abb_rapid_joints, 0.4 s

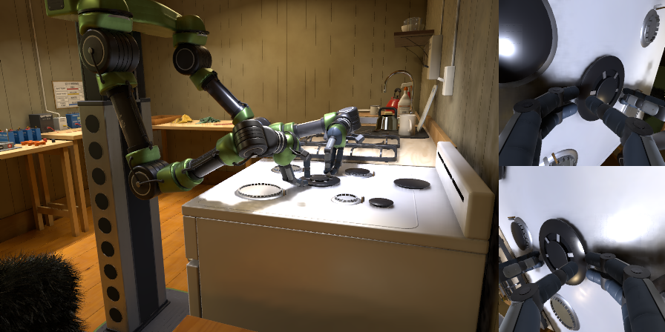R joints 3 12 107 66 -74 125, 606 -75 941, 29 54 -79, -39 -68 -62, 9, tips 0 -13 145, 12 13 147, -12 12 146. L joints 2 38 66 81 -104 102, 653 51 942, -10 -61 -79, -13 -78 61, 8, tips 0 13 145, 12 -12 146, -12 -12 146. Torso joints 559. Base. Camera 849 -1049 1205, -38 90 -22, 92 38 -3
T_ROB_R: MoveAbsJ [3.2,11.6,107.5,66.4,-74.1,125.5], vmax, fine, tool0;
T_ROB_R: g_MoveTo 8.6;
T_ROB_R: Set_thumb [0.0,-13.3,145.3];
T_ROB_R: Set_index [11.5,12.5,146.5];
T_ROB_R: Set_middle [-11.5,12.2,146.2];
T_ROB_L: MoveAbsJ [2.0,37.9,66.4,80.7,-103.5,101.7], vmax, fine, tool0;
T_ROB_L: g_MoveTo 8.4;
T_ROB_L: Set_thumb [0.0,13.3,145.3];
T_ROB_L: Set_index [11.5,-12.0,146.3];
T_ROB_L: Set_middle [-11.5,-12.4,146.0];
Set_torso [559.5];
Set_base [0.0,0.0,0.0];

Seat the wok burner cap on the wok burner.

T_ROB_R: MoveAbsJ [1.4,12.2,106.6,65.4,-72.5,125.9], vmax, fine, tool0;
T_ROB_R: g_MoveTo 8.5;
T_ROB_R: Set_thumb [0.0,-13.5,145.4];
T_ROB_R: Set_index [11.5,12.1,146.6];
T_ROB_R: Set_middle [-11.5,12.2,145.9];
T_ROB_L: MoveAbsJ [0.8,37.0,67.8,80.6,-102.6,102.5], vmax, fine, tool0;
T_ROB_L: g_MoveTo 8.5;
T_ROB_L: Set_thumb [0.0,12.7,145.2];
T_ROB_L: Set_index [11.5,-11.8,146.3];
T_ROB_L: Set_middle [-11.5,-12.5,146.0];
Set_base [0.2,0.0,0.0];
